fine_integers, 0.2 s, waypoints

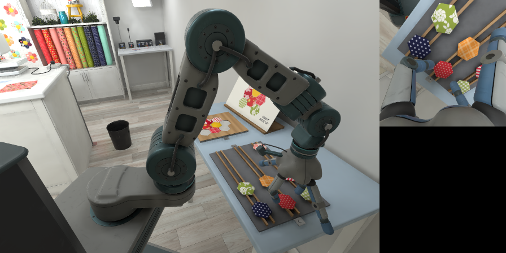R 232 -461 44, 0 0 -100, 62 -79 0, 59, tips 0 -39 157, 124 0 138, 0 39 158, -124 0 139. Base. Camera -216 -325 526, 80 29 -52, 31 -95 -4
23180,-46127,4442,-29671,-10271,-55,5917,0,-3911,15748,12374,0,13842,0,3906,15769,-12360,0,13855,0,0,0

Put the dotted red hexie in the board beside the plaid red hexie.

23293,-46102,1911,-29674,-10266,-52,5925,0,-3918,15745,12394,0,13809,0,3917,15763,-12386,0,13824,15,0,-4
